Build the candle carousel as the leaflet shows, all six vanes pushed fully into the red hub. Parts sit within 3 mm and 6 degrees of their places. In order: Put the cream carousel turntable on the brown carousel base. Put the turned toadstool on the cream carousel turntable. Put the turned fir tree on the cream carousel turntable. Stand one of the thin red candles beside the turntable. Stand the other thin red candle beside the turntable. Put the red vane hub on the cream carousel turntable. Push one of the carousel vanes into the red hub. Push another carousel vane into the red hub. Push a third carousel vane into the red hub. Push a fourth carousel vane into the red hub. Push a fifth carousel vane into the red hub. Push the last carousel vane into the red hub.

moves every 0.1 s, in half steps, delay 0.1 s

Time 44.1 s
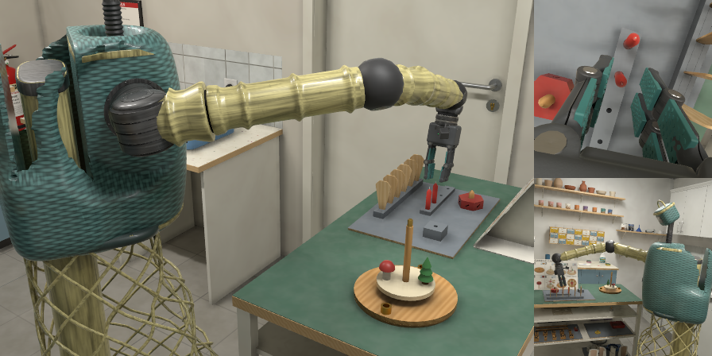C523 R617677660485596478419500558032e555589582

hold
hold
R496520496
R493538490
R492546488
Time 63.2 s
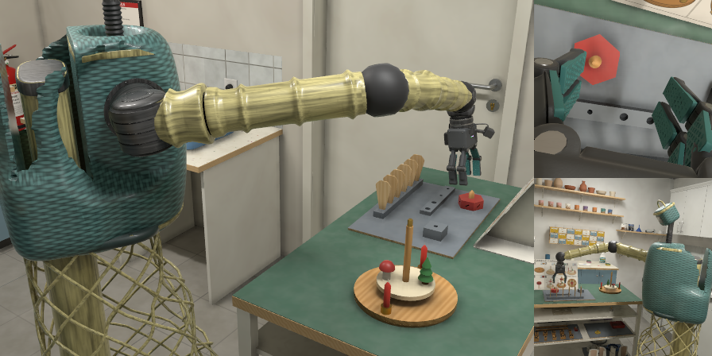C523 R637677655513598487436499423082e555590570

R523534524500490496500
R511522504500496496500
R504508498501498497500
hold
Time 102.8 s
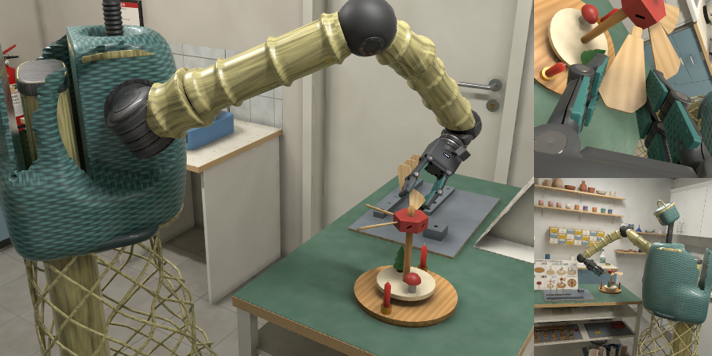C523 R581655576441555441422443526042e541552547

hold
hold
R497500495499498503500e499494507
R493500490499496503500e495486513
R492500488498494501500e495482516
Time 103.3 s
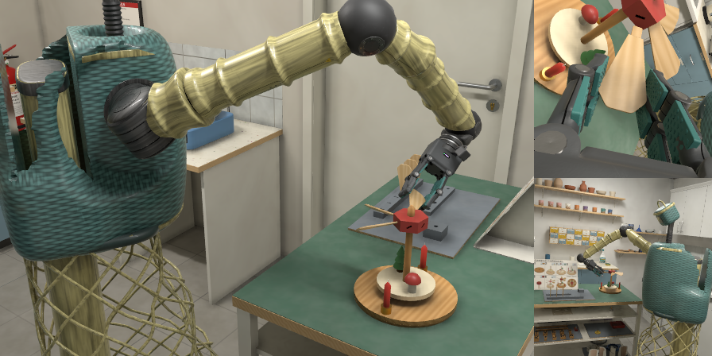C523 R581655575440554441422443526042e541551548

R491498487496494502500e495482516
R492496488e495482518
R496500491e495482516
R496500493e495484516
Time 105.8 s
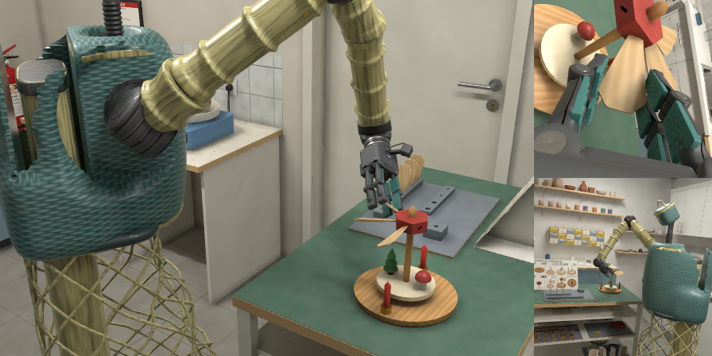C523 R559655566502553415428442462042e527527552

R469502478497456499500
R477502480497466499500
R484502486497478499500
R498500496497496499500
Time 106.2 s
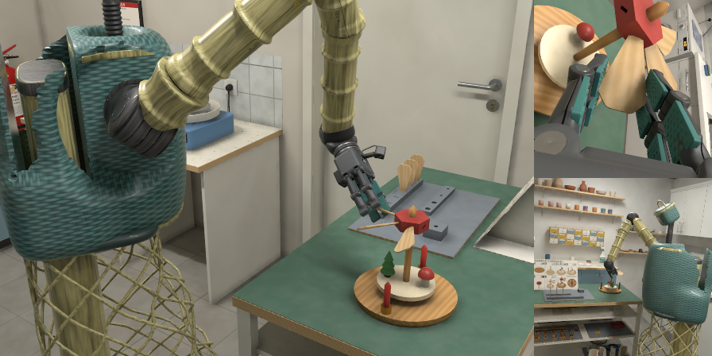C523 R552655561530551420443442442042e522521550

R507500505500508500520
R508500507500510500500
hold
hold
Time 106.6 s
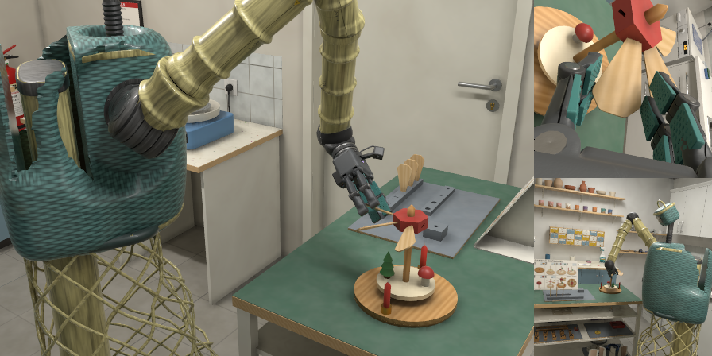C523 R553656561530551419443442442061e522521551

hold
hold
hold
R495490531507502496500
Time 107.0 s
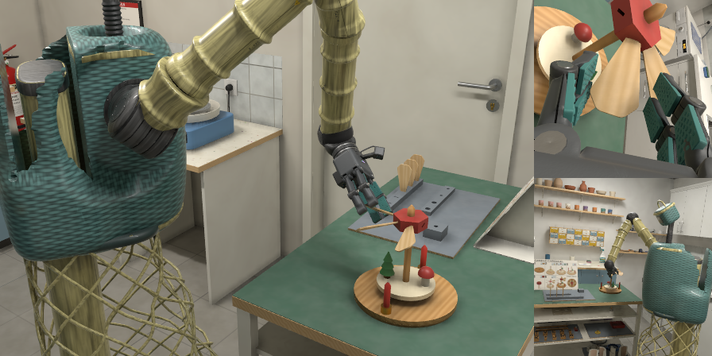C523 R553655561529551419442442443062e522521551

R495480563515504490500
R505482587527508482500
R518494596539514474500
R529508590547518472500
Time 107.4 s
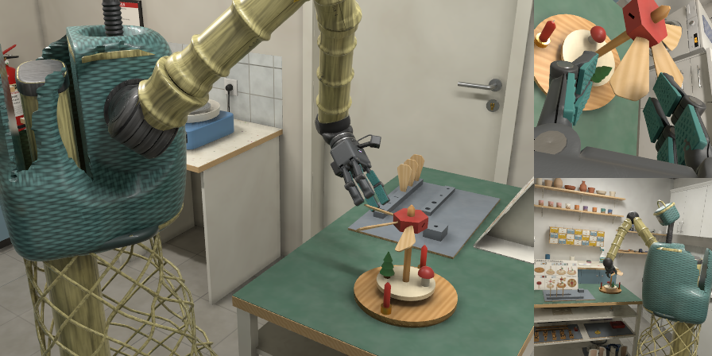C523 R553653573531557424437453439062e521519552

R533514584551520472500
R535514581552522474500
R535514583553524476500e514530455
R535514585552526479500
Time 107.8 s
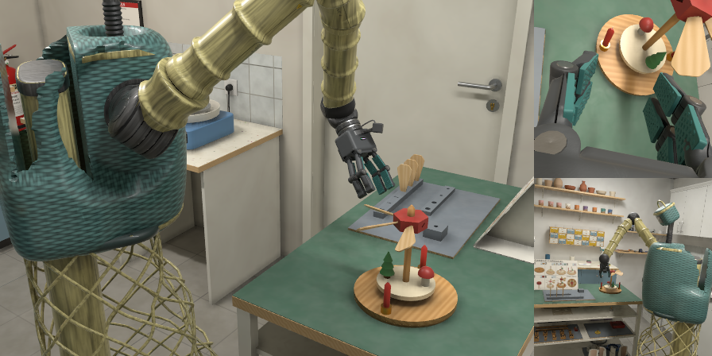C523 R559655591534574442421489439062e522522547

R535516581553526481500
R535516581554526482500
R534514582555528484500
R535514583555530489500
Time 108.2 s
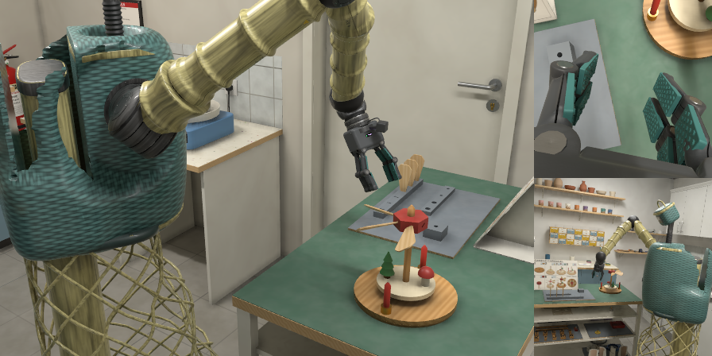C523 R567658609537587466412521458062e526529540

R535514585555528490500
R535514583554528491500
R534514582555530495500
R534514582555530498500
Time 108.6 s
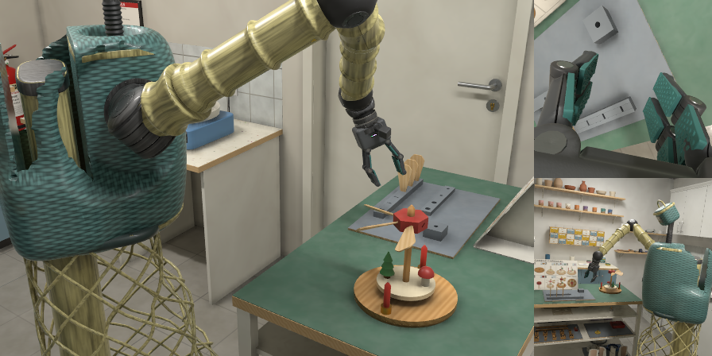C523 R574661627539592493408538490062e530537536

R534514582555530499500
R535512583555530504500e529570477
R535514583556528506500
R536516582555528508500
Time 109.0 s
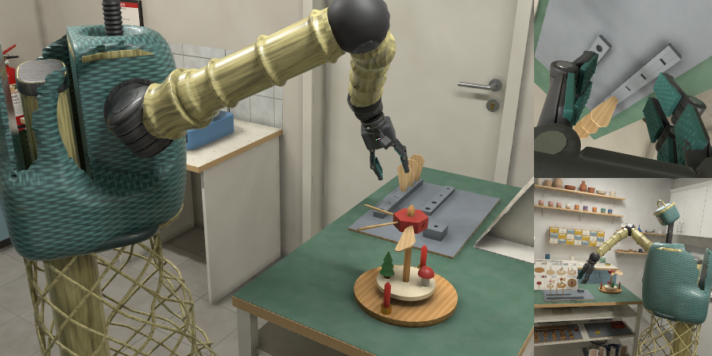C523 R581664645540590519410534525062e536550533

R537518584554526509500
R537522584552524510500
R536526578546520511500
R531528558533514508500
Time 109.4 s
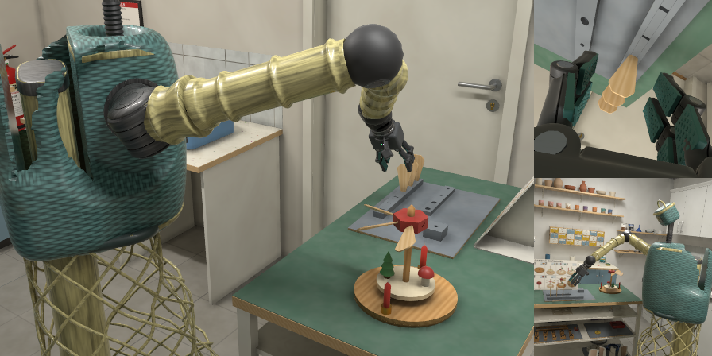C523 R588667661540582541415516550062e543566533

R522528540520506504500
R512518519
R503506505
R500500500
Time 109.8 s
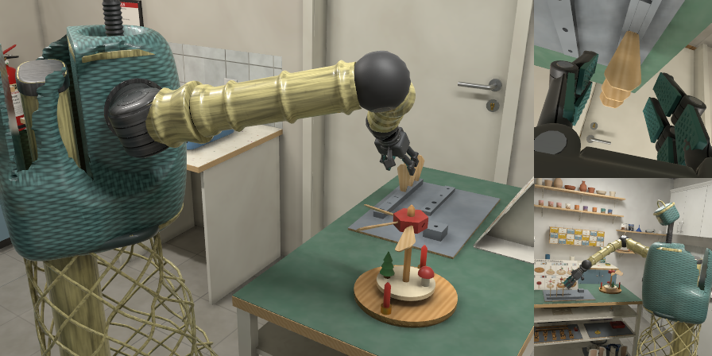C523 R594673672539575554419501559062e547577536

hold
hold
hold
R505512511
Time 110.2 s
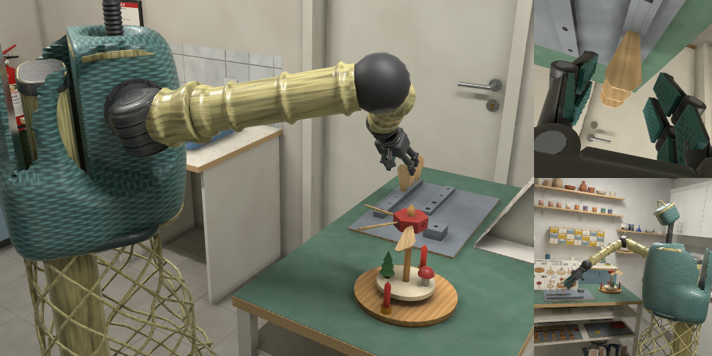C523 R594673672539574554419501558062e547577536

R512522519
R516528523
R515526522
R510520515
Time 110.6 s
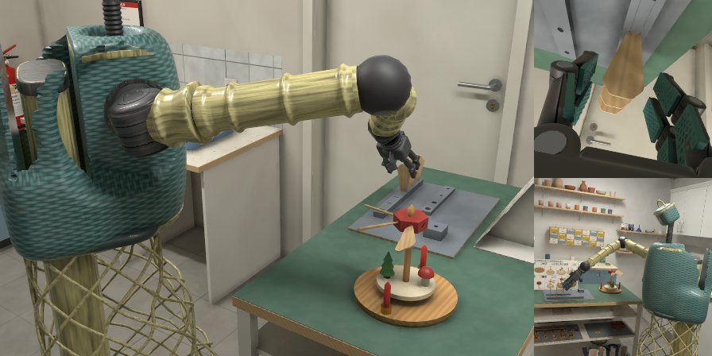C523 R596677675539574554419500558062e549580540

R505514511500502500474
R504506507
R502504504
hold
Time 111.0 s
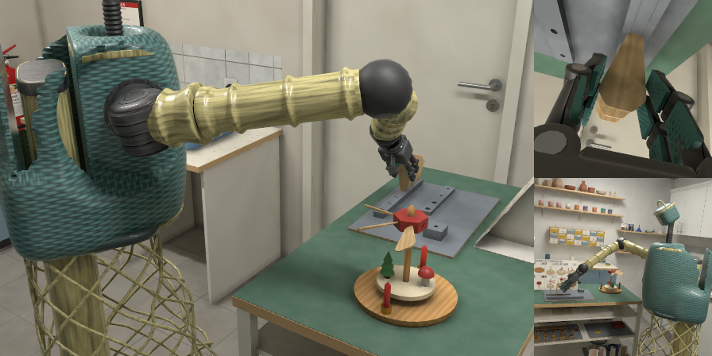C523 R598680678540574554419501559042e550582543

hold
R499474498
R499450494496498502490e489456496
R494440474486494507500e481424498
